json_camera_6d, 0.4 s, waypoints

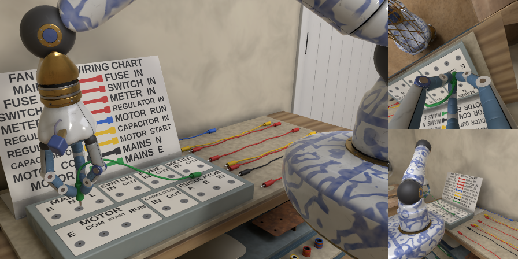R -191 94 633, 6 92 38, -94 -8 34, 7, tips 0 -10 145, 11 7 146, -11 4 144. Base. Camera 461, 0 -94 -34
{"arm": {"position": [-0.191, 0.094, 0.633], "rotation": [-0.339, 0.379, -0.861, -0.939, -0.076, 0.336], "gripper": 0.007, "thumb": [0.000, -0.010, 0.145], "index": [0.011, 0.007, 0.146], "middle": [-0.011, 0.004, 0.144]}, "base": [0.000, 0.000, 0.000]}

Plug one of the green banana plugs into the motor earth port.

{"arm": {"position": [-0.195, 0.152, 0.646], "rotation": [-0.331, 0.438, -0.836, -0.936, -0.038, 0.350], "gripper": 0.000, "thumb": [-0.002, 0.000, 0.139], "index": [0.001, 0.001, 0.140], "middle": [0.005, -0.005, 0.134]}, "base": [0.000, 0.000, 0.000]}
